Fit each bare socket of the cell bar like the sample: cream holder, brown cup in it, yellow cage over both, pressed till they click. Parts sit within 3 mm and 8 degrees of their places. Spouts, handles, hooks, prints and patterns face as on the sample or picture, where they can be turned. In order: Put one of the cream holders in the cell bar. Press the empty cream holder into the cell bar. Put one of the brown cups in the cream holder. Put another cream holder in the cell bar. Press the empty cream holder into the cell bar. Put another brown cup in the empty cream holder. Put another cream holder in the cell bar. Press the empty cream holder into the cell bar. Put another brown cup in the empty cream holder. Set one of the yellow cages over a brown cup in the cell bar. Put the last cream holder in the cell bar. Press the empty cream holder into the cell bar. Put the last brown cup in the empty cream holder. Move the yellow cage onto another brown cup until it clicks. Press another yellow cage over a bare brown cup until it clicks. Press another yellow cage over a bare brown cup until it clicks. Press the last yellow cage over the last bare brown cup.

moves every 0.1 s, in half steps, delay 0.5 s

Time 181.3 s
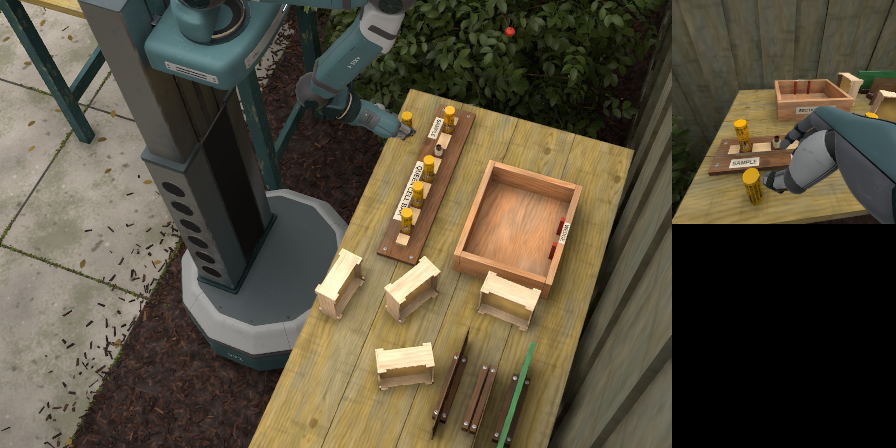C560 R507887535547577544568499427025t515519625i515575625m506543574e504772526

R506508508500498500500
R512516516500494500500t501507500i500495500
R516520518500494500500
R516520516500494500500i500495500
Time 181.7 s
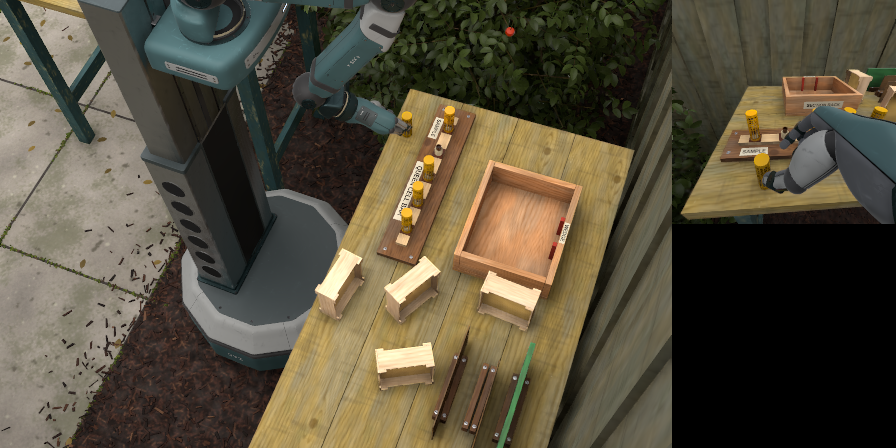C560 R505889539545576546571500430025t515519625i515575625m506543574e504775530

R512516512500496500500t500503499
R508512510500496500500t500504499i500495499m500500498
R506506506t500503499i500497499m500501500
R504504504t500503499i500496499m500500498
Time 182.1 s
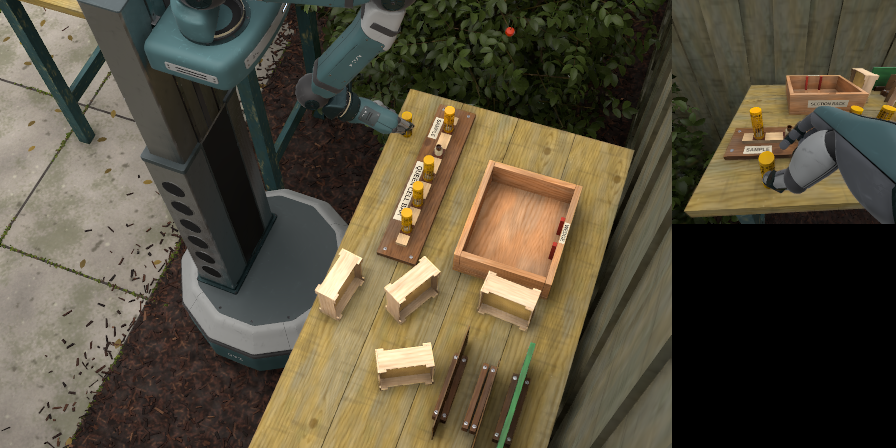C560 R507892541544576547573500432022t515521625i515573626m506543574e504776531

Rt500502500m500500497
Ri500499500
Rm500500497
Rt500502500i500499500
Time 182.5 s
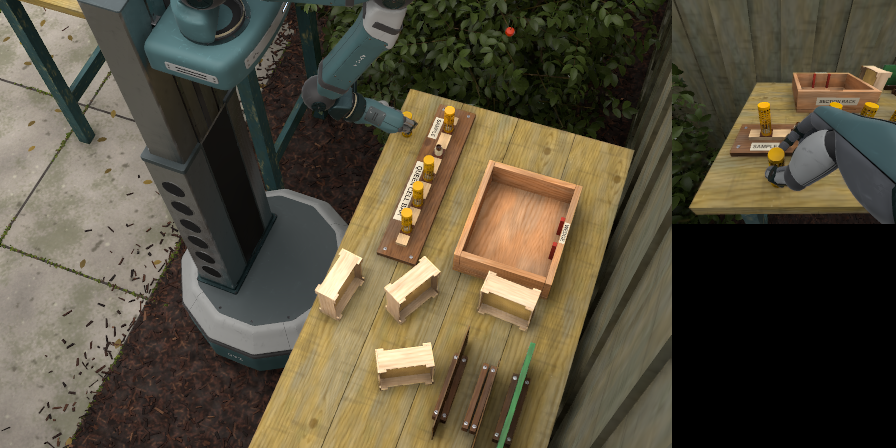C560 R509895543543576548575500434014t516527624i515568625m506543573e504778534

Ri500498500m500500498
hold
Rt499502500
Ri500497500
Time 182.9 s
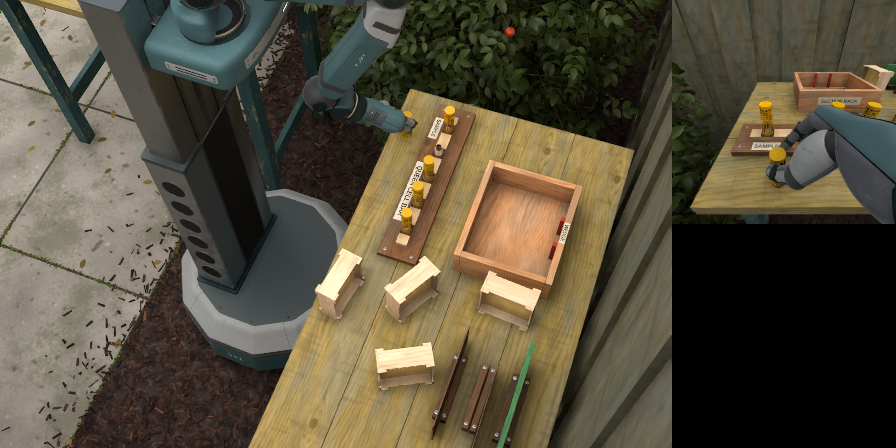C560 R510895544543576548575500434011t516529624i516566625m506543570e504779535

Rt499503499
Rt500503499
R500494498t500504499i500496499
R502486496
R508472492500502500500
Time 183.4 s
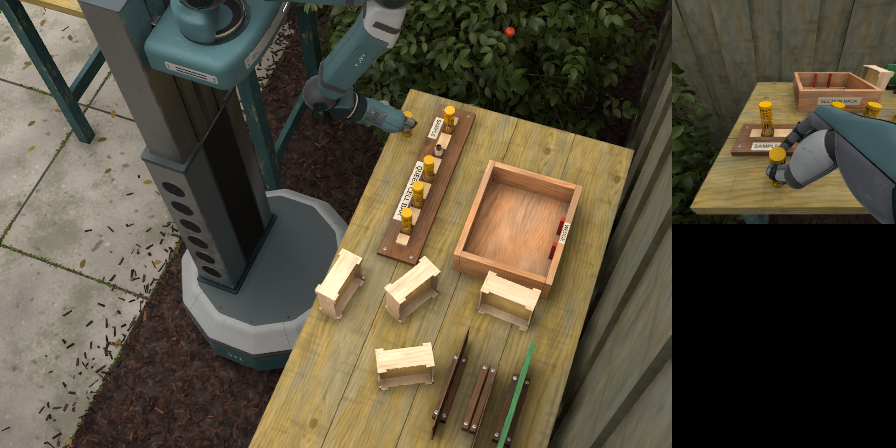C560 R509895544543576548575500434010t516529624i516566625m506543568e504778535

R516460486500504500500
R528452470500508500500
R540450456500512500500
R548454446500514500500
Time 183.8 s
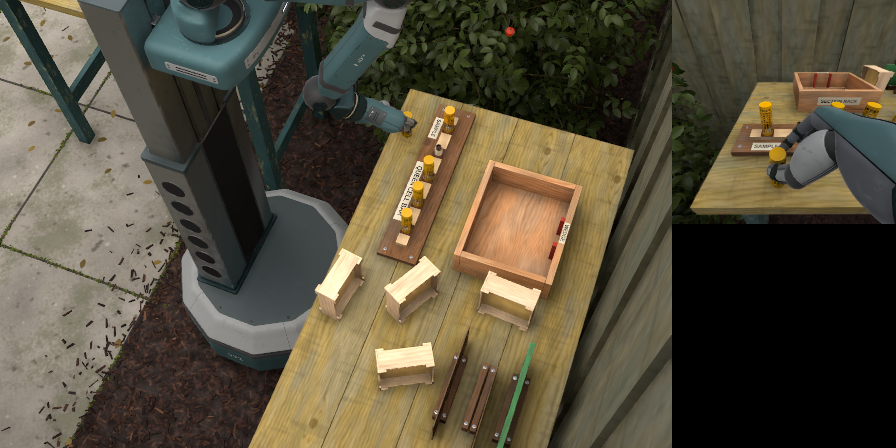C560 R509895543543576548575500434009t515530624i515565625m506543568e504778534

R550460444500514500500
R544476450500512500500
R536492460500510500500
R524504472500506500500
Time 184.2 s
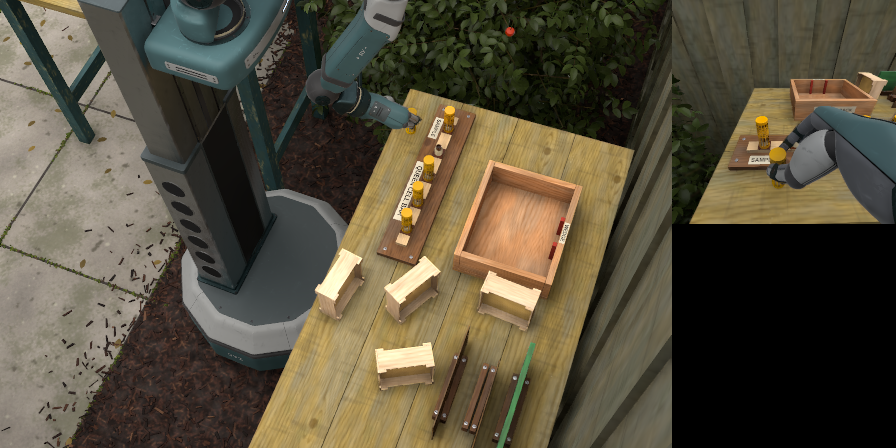C560 R513887540544577547573500431009t515530624i515565625m507543568e504769531

R512512484500504500500
R504510492
hold
hold
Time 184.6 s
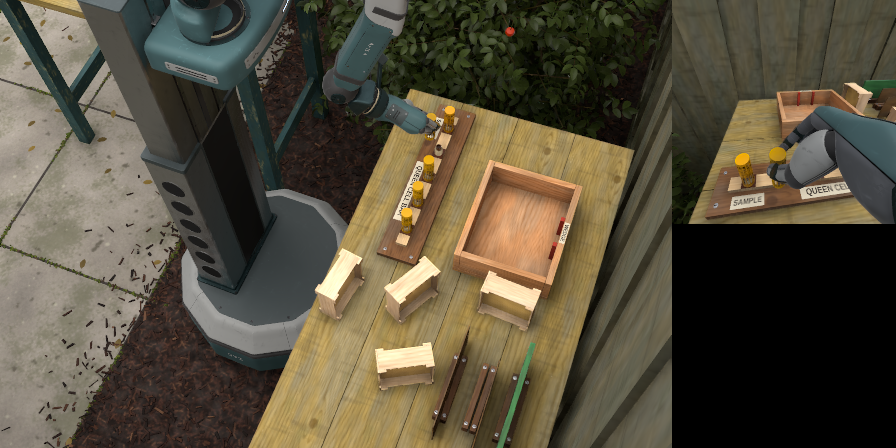C560 R523879529549577542566500424009t515530624i515565625m507543568e502757523

R500500500
hold
R502502500
R504502500
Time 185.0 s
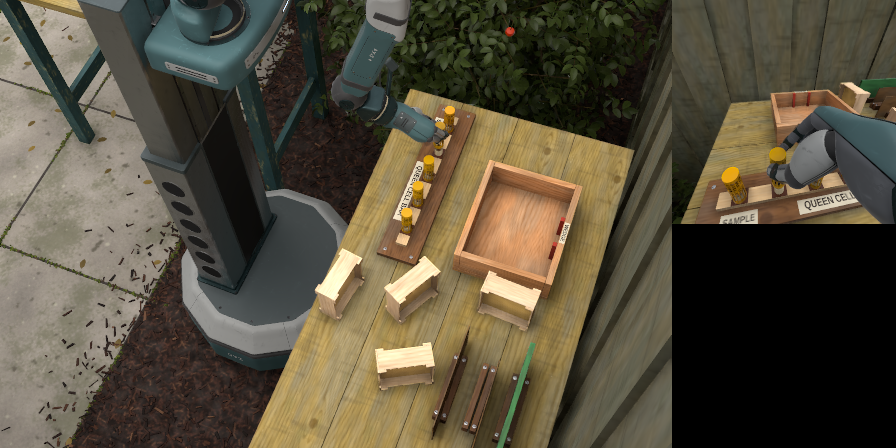C560 R527881525550577541563500422009t515530624i515565625m507543568e502757521

R504506500
R502512500
R500516500
R500518500
R500518500
R498518500
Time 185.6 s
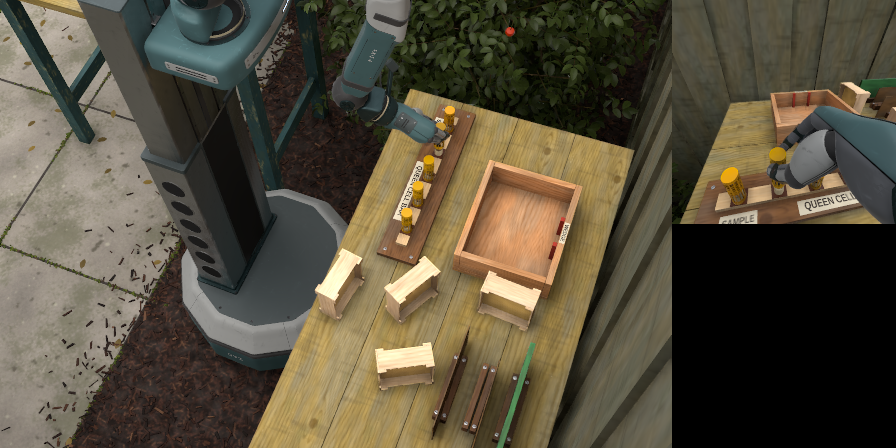C560 R527881525550577541563500422009t515530624i515565625m507543568e502757521

R498516500
R500514500
R500512500
R500510500
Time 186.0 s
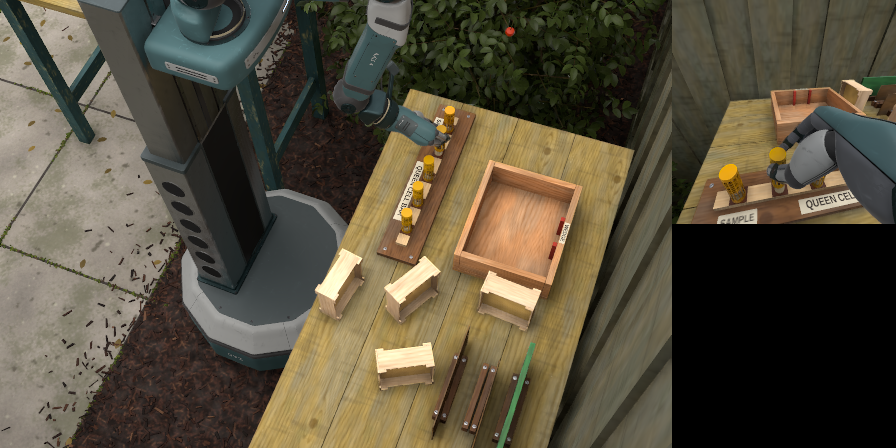C560 R527884525550577541563500422009t515530624i515565625m507543568e502760521

hold
hold
hold
R500504498t501510497i502490497
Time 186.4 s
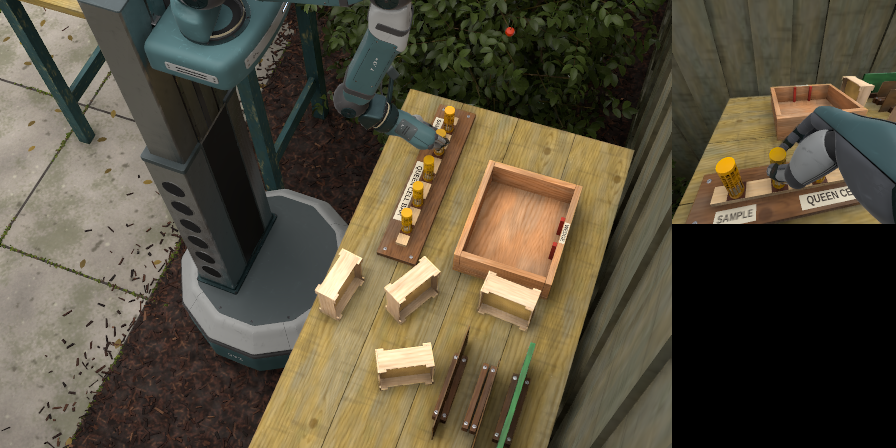C560 R527888525550577541563500422009t515530624i515565625m507543568e503764521

R500506498t502520493i503480493
R498510500t503530488i505472488m500501498
R498512500m500500497
R498516500
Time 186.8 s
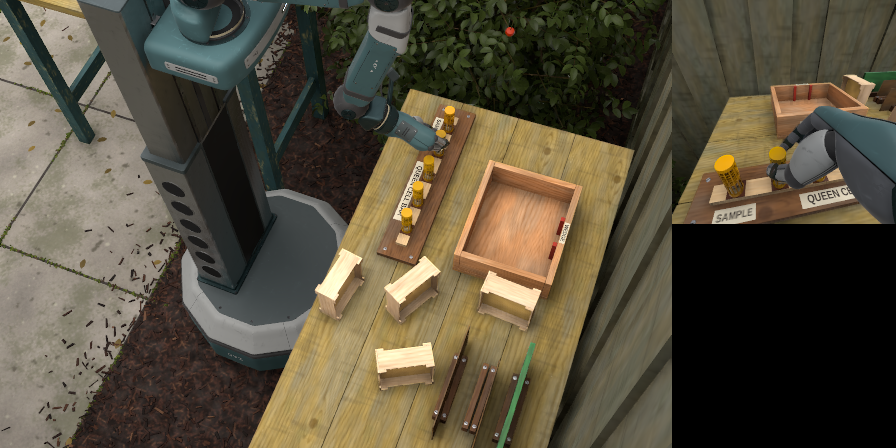C560 R527889525550576541563500422009t516530624i515565625m507543568e503765521

R500520500m500500497
R500520500t500527489i505472488m500501498
R498518502
hold
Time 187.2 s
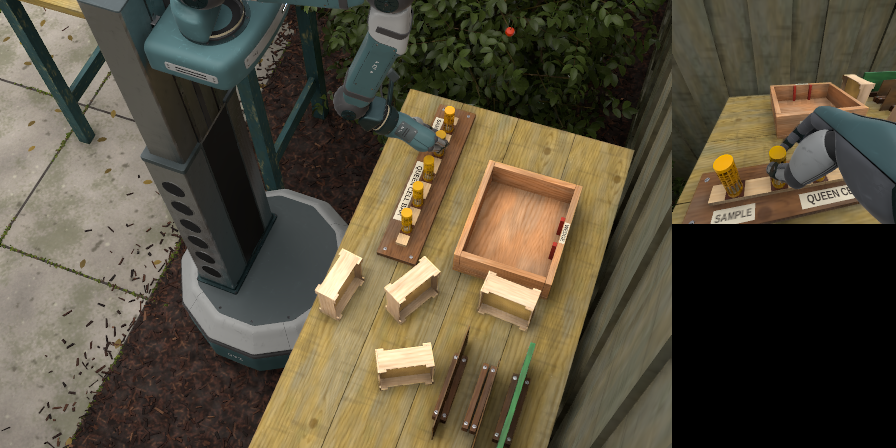C560 R527889525550576540563500422007t517532623i515563625m507543568e503766520

hold
R502508500t499525490i504476491m500501499
R504500500t498518494i503483495
R504500500t498513496i502487497
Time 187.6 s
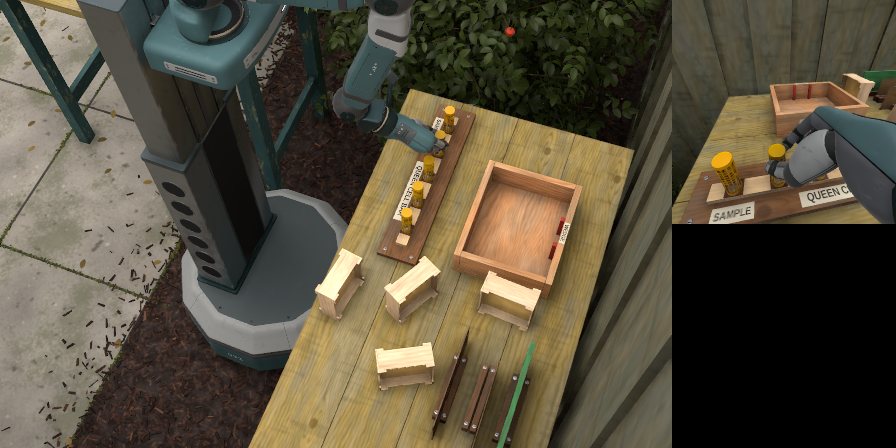C560 R527890525551576540563499422007t519532624i516563624m507544564e503767520

Rt498510498i502491498
R504500498t499508498i501493498
R504498500t499506499i501495499
R504496500t499506498i500496499m500500501
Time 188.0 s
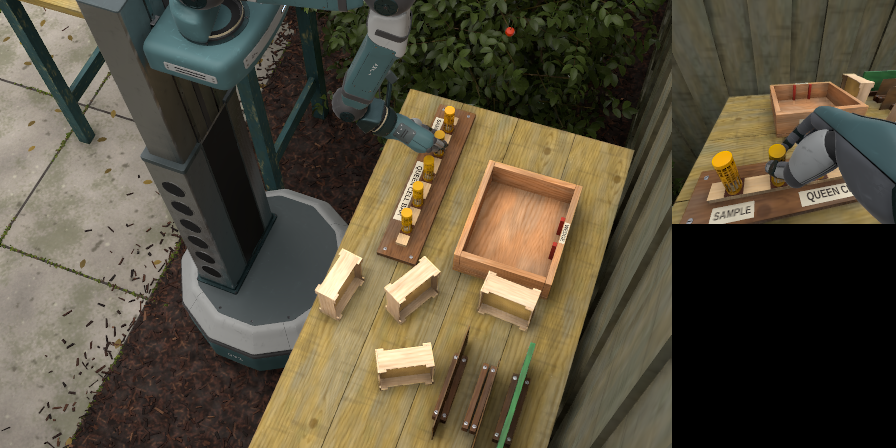C560 R527890525551576540563499422007t519532624i515563624m507545563e503767520

R502494500t500505499i500498500m500499502
R502494500m500499503
Rt501504499i500498499m500499503
Ri500498499m500500503
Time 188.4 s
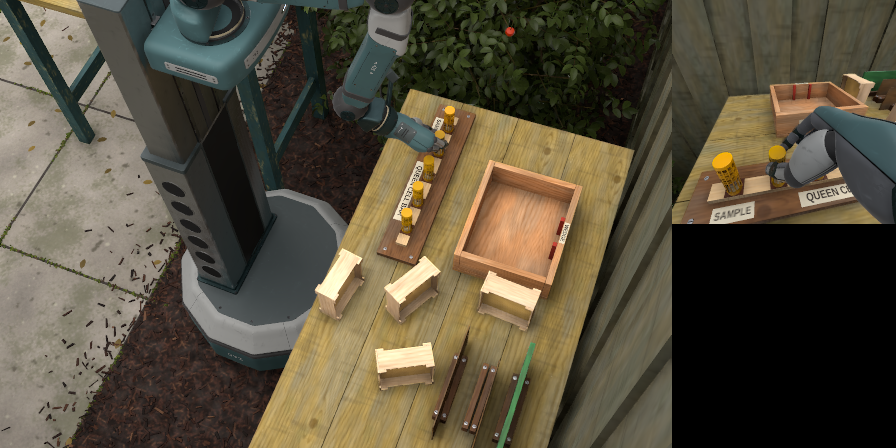C560 R527889525550577540563500422009t517530624i516563625m507545563e503766520

Rt501504499m500500503
Rt501503499i500499500m500500502
Rt500501500m500500499
R500496500t500499500i500502500
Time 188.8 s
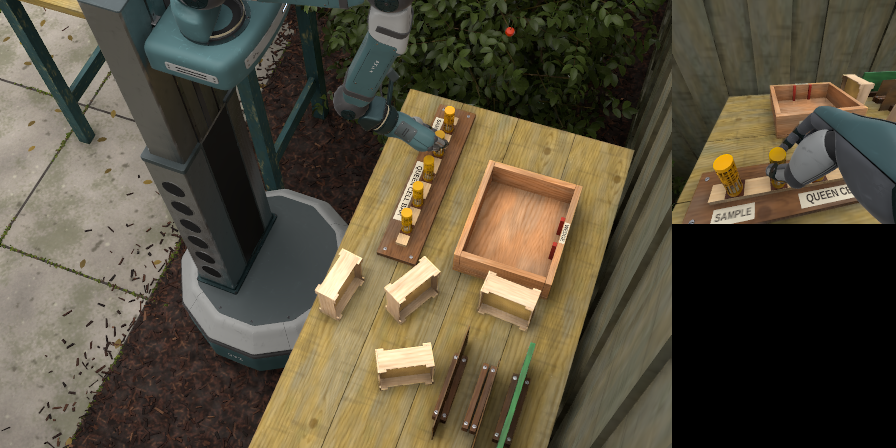C560 R527889525550577540563500422010t516529624i515564625m507544564e503765520

R500490500t500497500i500504500
R500484500t501493500i500506500m500499500
R500478500m500499503
R498472500t500494500i500505500m500500506
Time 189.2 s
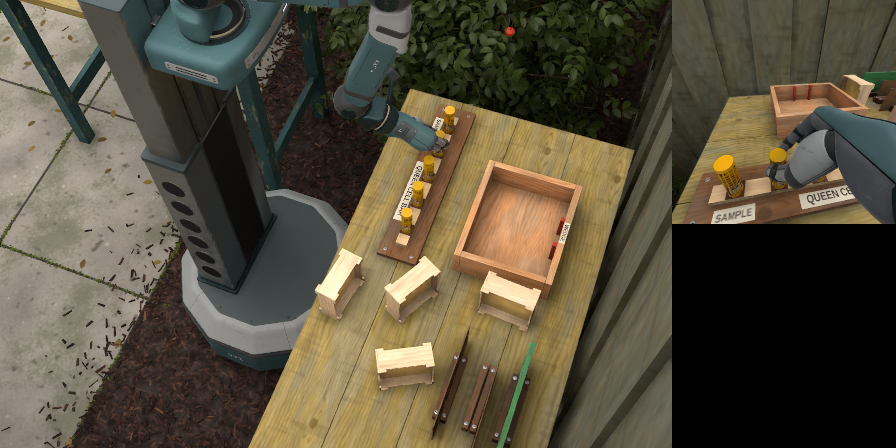C560 R527888525550577540563500422011t515529624i515565625m507544568e503765520

R492470500t499494499i500507500m499500506
R484470502t499495500m499500505
R474464502
R468454504m500500502
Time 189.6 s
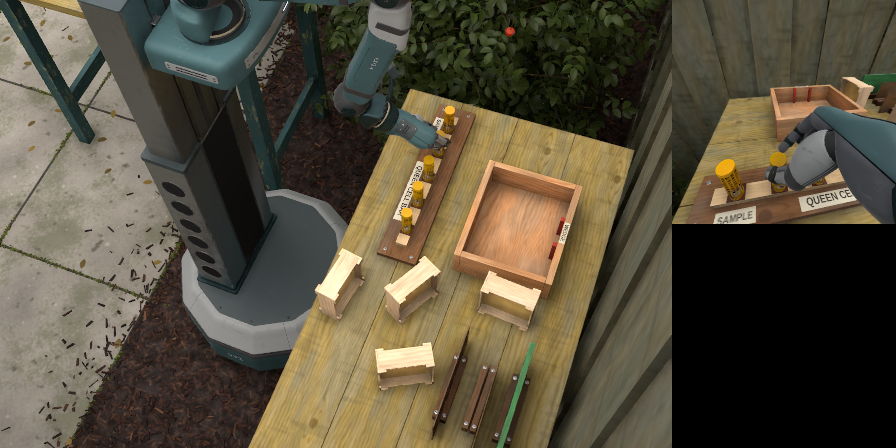C560 R527886525550577540563500422017t516524625i515569625m507544566e503763520

R468452504
R472456504500502500500
R480468502
R486478502
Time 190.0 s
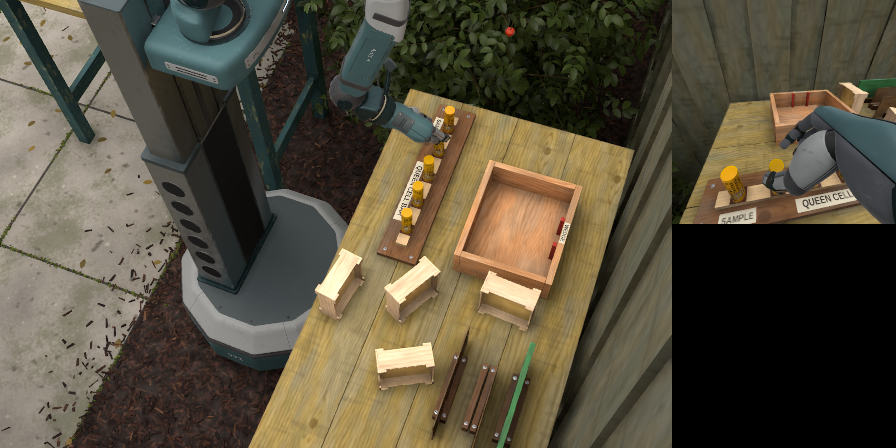C560 R525879525550577540563500422027t515518624i515576625m506543573e502757520

R492490502500500500500
hold
hold
hold
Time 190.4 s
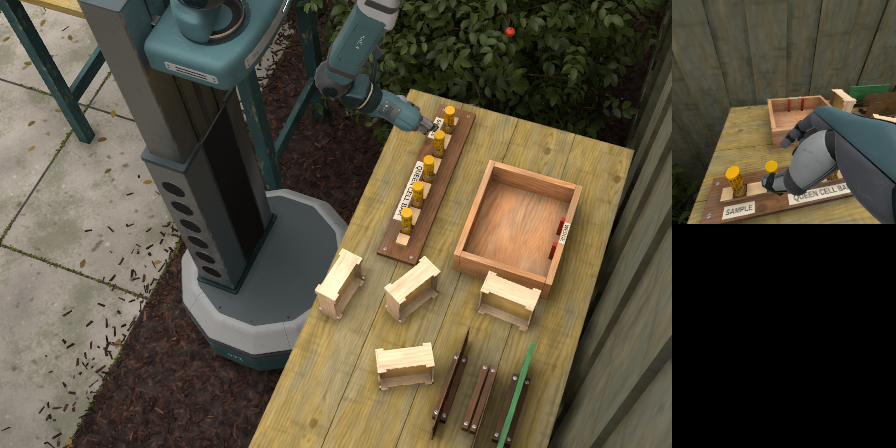C560 R518870526550577540562500422029t515517625i515577625m506543574e500749520

hold
hold
hold
hold
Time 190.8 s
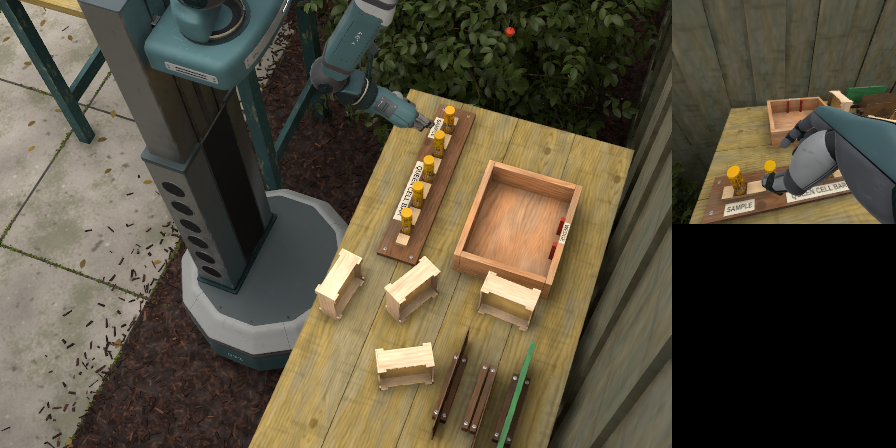C560 R517868526550577540562500422029t515517625i515577625m506543574e499746520

hold
hold
hold
hold
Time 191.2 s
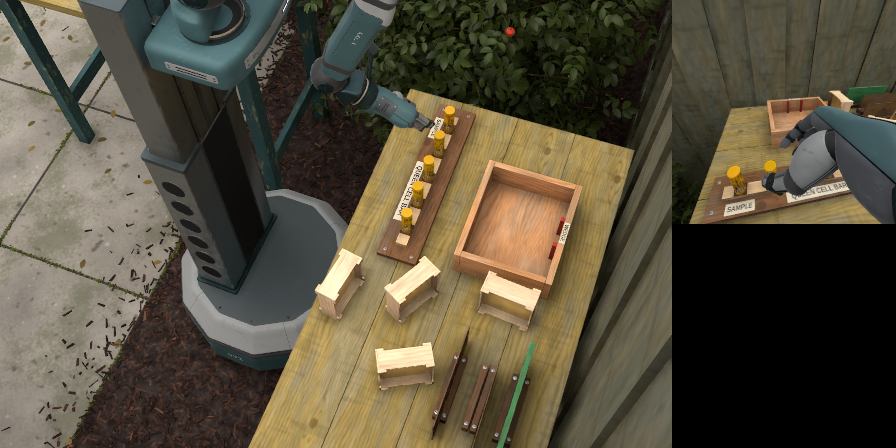C560 R517868526550577540562500422029t515517625i515577625m506543574e499746520

hold
hold
hold
hold
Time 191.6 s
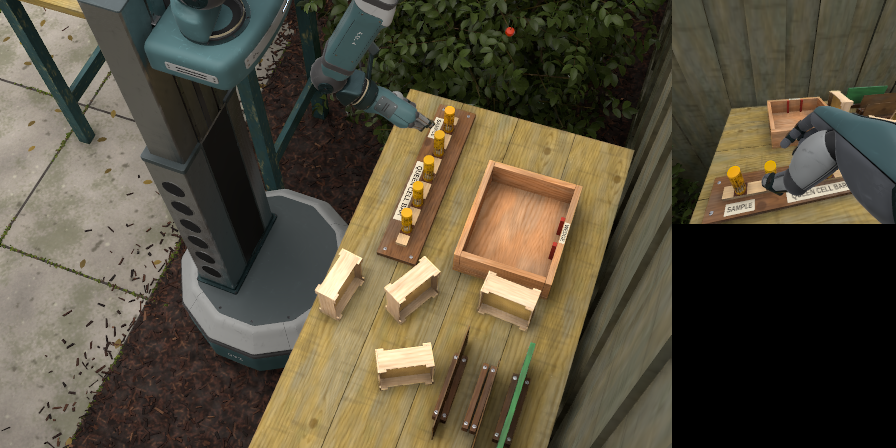C560 R517868526550577540562500422029t515517625i515577625m506543574e499746520

done
